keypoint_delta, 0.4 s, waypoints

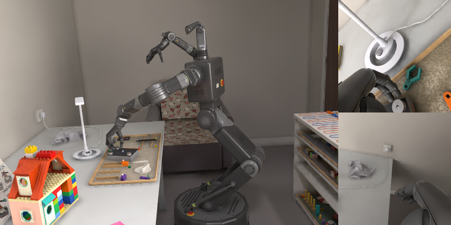R -122 218 2477, -12 91 -40, -96 0 29, 96, tips 15 -12 123, 21 106 124, 4 106 125, -13 107 122, -28 104 102. L -349 639 1821, 17 99 -3, 98 -17 -8, 34, tips 15 -22 124, 24 -71 126, 6 -71 125, -10 -41 66, -22 -39 60. Base. Camera 696, -2 24 97, 100 7 0

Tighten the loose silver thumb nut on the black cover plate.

R500500500500500500500500500 L505501499496503502486499502t500500500i500500500m500499500r500500500l500500500 B500500500
